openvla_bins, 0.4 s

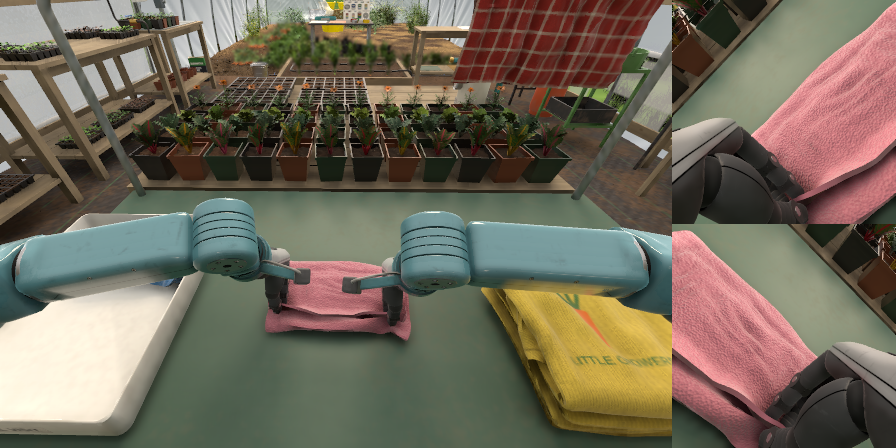R 94 150 486, 0 88 48, 8 -48 88, 6, tips 15 34 125, 21 54 126, 4 56 125. L -101 136 503, 0 88 48, -7 48 -88, 2, tips 15 -36 125, 21 -53 126, 4 -54 125. Base. Head 0 40. Camera 452, 0 -77 -64

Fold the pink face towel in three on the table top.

128 126 131 109 128 128 0 128 127 128 128 124 127 128 123 128 128 127 130 108 128 128 0 129 121 126 127 132 126 128 131 127 128 128 128 128 128
